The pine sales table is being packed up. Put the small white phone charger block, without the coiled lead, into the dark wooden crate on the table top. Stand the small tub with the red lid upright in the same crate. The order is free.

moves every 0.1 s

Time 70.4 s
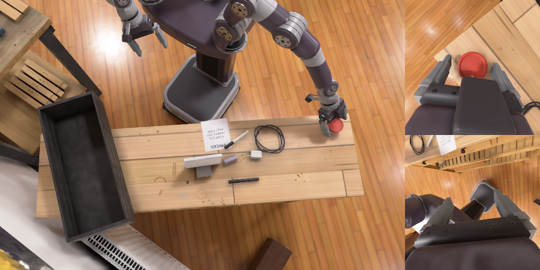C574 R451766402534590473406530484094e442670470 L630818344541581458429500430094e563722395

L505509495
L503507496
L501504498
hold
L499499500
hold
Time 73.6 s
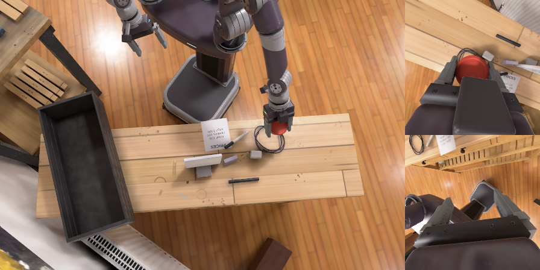C574 R450767402534590473406530484094e442669470 L561786330514588454404500471067e533685399

L445489492501510501500
L445489492501510501500
L445489491501510501500
L445489491500510501500
L447489491500509501500
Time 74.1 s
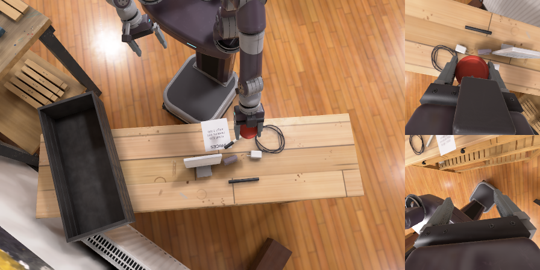C574 R450767402534590473406530484094e442669470 L536782326506588454401500487067e525676395

L447489492500509500500e484495500
L445489492500509500500
L443490493499509500500
L443492493499509500500
L443494493499510501500
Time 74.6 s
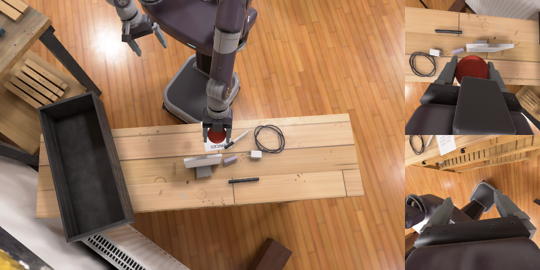C574 R450766402534590473406530484094e442670470 L505777320498588453400501505067e517676395

L444496493498510501500
L444497492498510501500
L445498493499510501500
L445500493498510501500
L445503493497510501500
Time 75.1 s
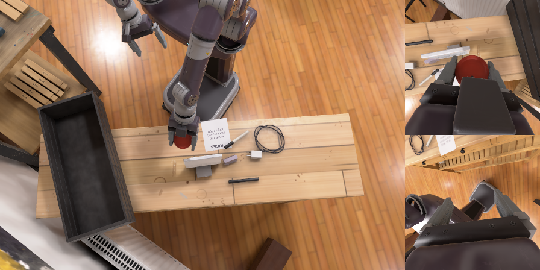C574 R450767402534590473406530484094e442670470 L475776315490587452403501523067e506680390

L445505493497510501500
L447509493498509502500
L448513493498509502500
L450519493497510502500
L454526494497510502500
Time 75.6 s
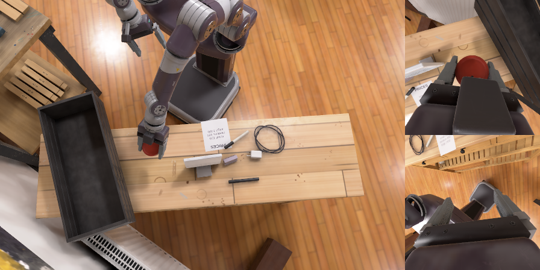C574 R450767402534590473406530484094e442670470 L447785310480585451408501539067e492689382

L462532495497510502500
L471536497497509502500
L480536499497508502500
L488534500498507502500
L494530500498506502500
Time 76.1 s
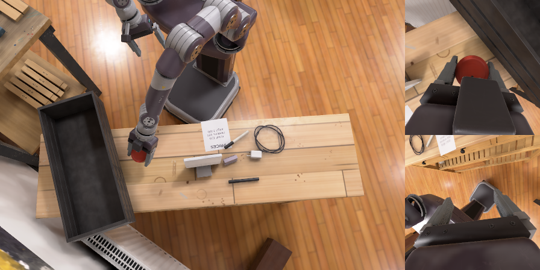C574 R450767402534590473406530484094e442670470 L434805308471582451415501552067e483706375

L498526500498505502500
L500516501
L500505501
hold
hold
hold
